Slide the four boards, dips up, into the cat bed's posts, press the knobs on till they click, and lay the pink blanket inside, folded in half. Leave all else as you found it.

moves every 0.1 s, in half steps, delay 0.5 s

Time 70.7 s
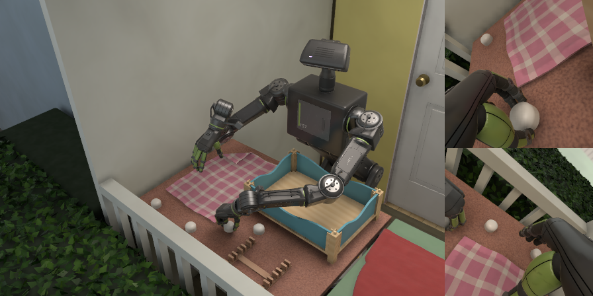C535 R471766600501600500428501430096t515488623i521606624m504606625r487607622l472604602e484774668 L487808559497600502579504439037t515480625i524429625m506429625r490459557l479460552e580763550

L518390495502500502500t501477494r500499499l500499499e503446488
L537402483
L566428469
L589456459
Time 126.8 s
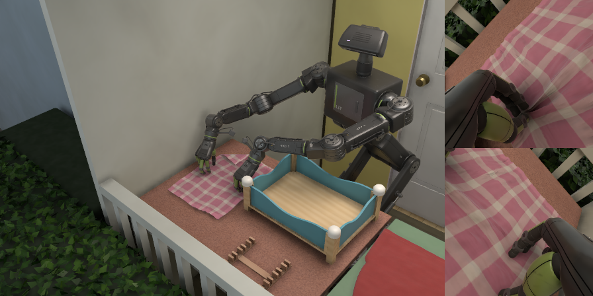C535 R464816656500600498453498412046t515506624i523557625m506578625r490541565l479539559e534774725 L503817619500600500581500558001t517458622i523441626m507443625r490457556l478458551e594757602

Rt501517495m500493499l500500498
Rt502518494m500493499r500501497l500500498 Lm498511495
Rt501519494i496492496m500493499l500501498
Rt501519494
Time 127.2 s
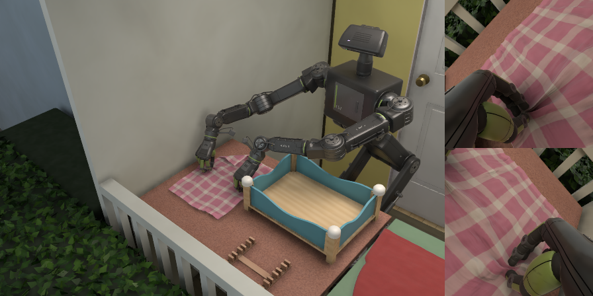C535 R464817656500600499453499412010t516529623i522545623m506563622r490540561l479540555e534774725 L503817619500600500581500558001t518458622i524442626m507444625r490457556l478458551e594757602

Rt501520494m500495499r499501498 Lt501481492i497514495
Rt502520493i497490495m500495498l500501499
Rr499501499 Lm500511495
Rt502520493m499495498r500501499 Li497515494
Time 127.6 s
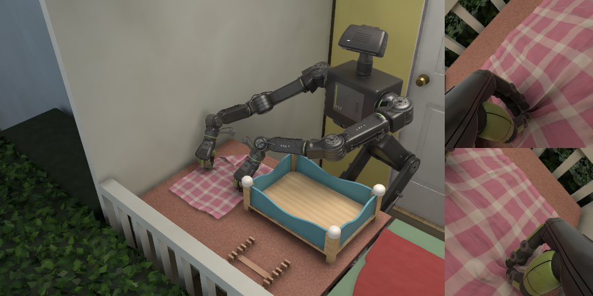C535 R464816656500600498453498412003t516531623i524543623m506555621r490541559l479540553e534774724 L503817619500600500581500558001t517458622i524442626m506444625r490457556l478458551e594757602

Lt501480491
R502498502 L504496500
R502486502 L502484502e500486498
R502472502 L500470502m501511494
R504458502m500496498 L500456502500500502500
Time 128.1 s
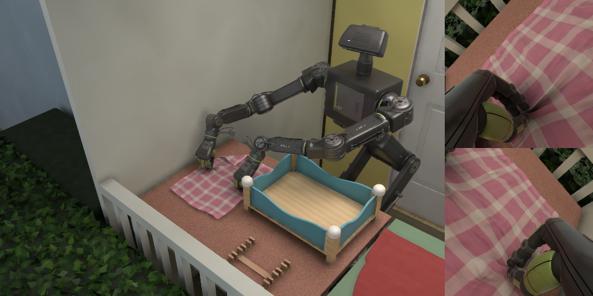C535 R464816656500600498453499412001t516533623i522545624m506552622r490542556l478542551e534774725 L503817619500600500581500558000t517459623i523442626m505445625r490457556l478458551e594757602

R506452500 L502452502m500511494
R506454498500500502500 L502456500
R504468498t502498503i502502501m501503504r500498511l501497509 L500468500
Ri502506501 L502484500
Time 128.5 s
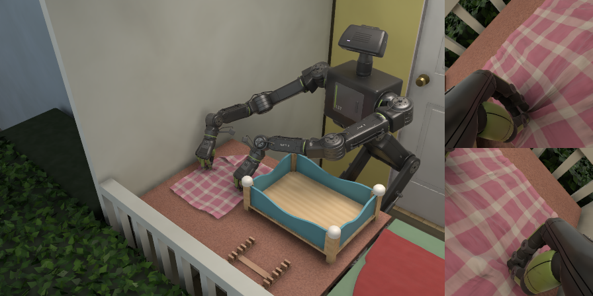C535 R464814656500600499453499412000t514540621i522544623m505549621r490543556l478542551e533773725 L503814619500600500581500558000t517458623i523443626m505445625r490457556l478458551e593754602

R502496500t501500502m501501503
R504496500t501503501m500499501r500500502
Rt501504501
Rt501504500
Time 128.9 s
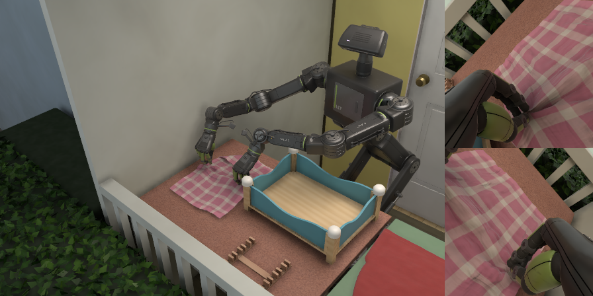C535 R465805656499600499453498412000t514539622i522545624m506549622r490542558l478541552e532770726 L503806620500600500581500558000t517459623i523443626m506445625r490457556l478458551e593751600

Rt501505498i500501500m500497499r500500499l500500499
Rt501504499i500501500m500498499r500500498l500500498
Rt501504499r500500498
Ri500501500m499498499r500500497l500501498
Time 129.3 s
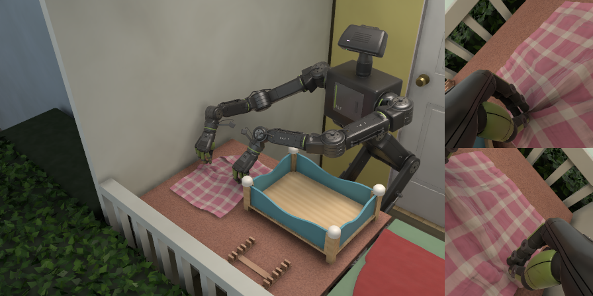C535 R465805656499600499453499412000t514539625i523547625m506551625r490540566l479539560e532770726 L503805620500600500581500558000t517459623i523443626m506445625r490457556l478458551e593750600

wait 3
R504478498 L504480498
R506458498 L506458498
R510434495498500502500 L510434495498500502500
R512420495 L513420493
R513410493498500500500 L513410491
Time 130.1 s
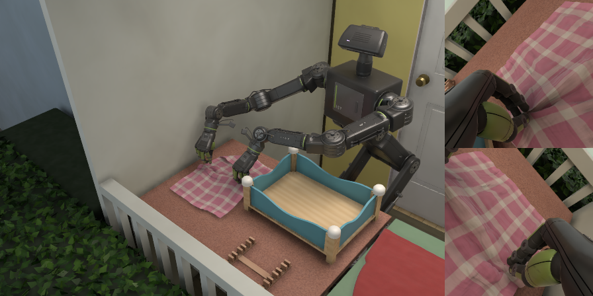C535 R465805656499600499453499412000t514540625i523547625m506550625r490540562l478540557e532770726 L503805620500600500581500558000t517459623i523443626m506445625r490457556l478458551e593750600

R515408491496500500500 L513408491498500502500e505452486
R517406491492500505500e494480494 L517406489496500506500e508442479
R519402490489500507500e492474505 L519402488493498513500e512442477
R523402490487500507500 L523402488491498513500e514448479
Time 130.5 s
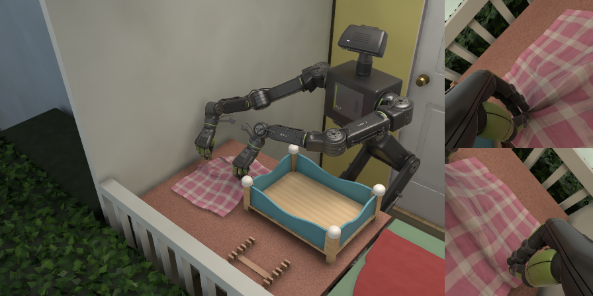C535 R466796655499600498453498412000t514540625i523547625m506550625r490540562l478540557e530766726 L504796619499600499581501558000t517459623i523443626m506445625r490457556l478458551e594745597

R523402490487500507500 L525402488491500513500e515454481
R523404486487500507500 L523402486491500513500e517454483
R523404486489500507500 L523404486493500513500e515456487
R523402486487500507500 L523404486493500511500e515454491
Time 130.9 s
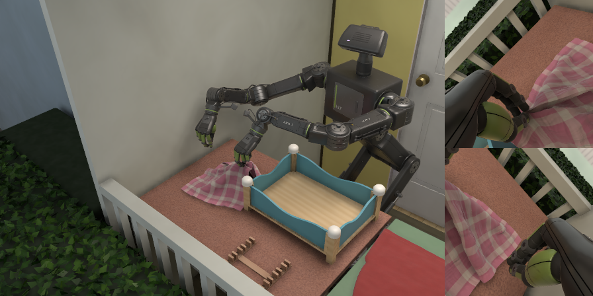C535 R468776653497600494453493412000t514540625i523547625m506550625r490540562l478540557e528761726 L506776617495600497581506558000t517459623i523443626m506445625r490457556l478458551e596733592

R523402486487500507500t501503498i501502500 L525402486491500511500e519452490
R525404486487500507500 L525404486491500511500e519454492
R527406482487500507500t501504498l501500499 L529406480491500513500t499505504i501502501m501499503r500503510l501503509e523458488
R538422467490500505500r500501499 L539422465493500511500m501500503
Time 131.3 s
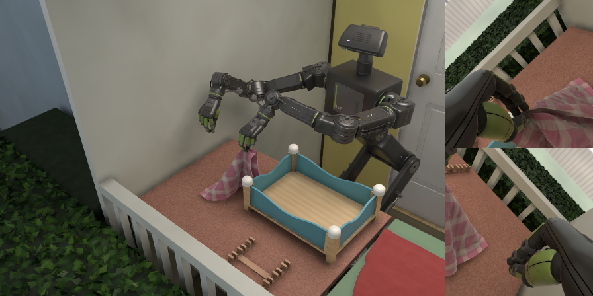C535 R473755651491598484454481413000t514540625i523547625m506550625r490540562l478540557e527754726 L510755614485598490580518558000t517458623i523443626m506445625r490457556l478458551e600723588

R550440450492500505500t502505499i500501500 L550440446495500508500t499502502i501504500m500500502
R561466433l500500499 L559466431t499493498i499506498m499504499l500500501
R561486429r500500499 L561488429t500490496i498507497m499505497r500500497l501500497
R539496455 L539498457t499497499i499503499m500502499
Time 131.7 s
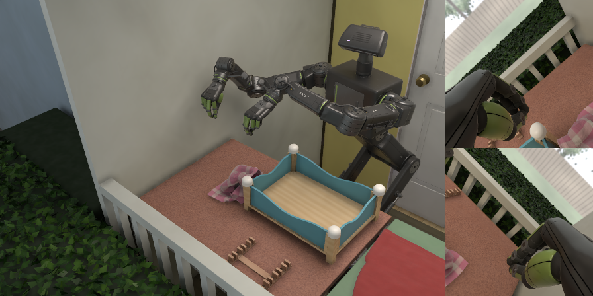C535 R477735647486596474455470416000t514539624i523547625m506550625r490540562l478540557e525747723 L514735611477596483578528556000t516453621i523446625m506450622r490457556l478458551e605713585

Rt501504499i501502500
L500498506r500499498l500499498
hold
hold
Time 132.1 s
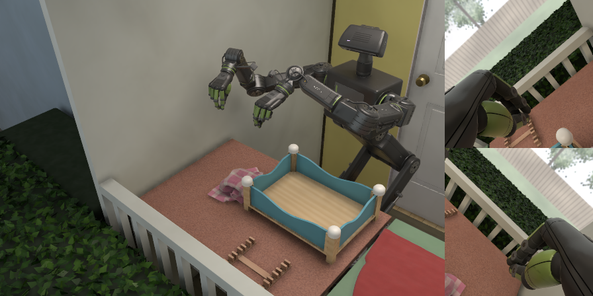C535 R488724636484594470456466417000t514540624i523547625m506550625r490541561l479540555e525744715 L525724599472594480576534555000t516456624i524448626m506450625r490460565l479461559e616712574

L504498498r500499499
Lm500501499
R504508504502500498500t501497500i502509502m501506501r500500501l500500501 L506506504502504498500t499505500i500496500m500493501r500499500
R507524510506502498500t501480502i504526504m501524503r500500502l500500502 L511516509502510494500t499524502i501479502m501475503r500500502l500500502
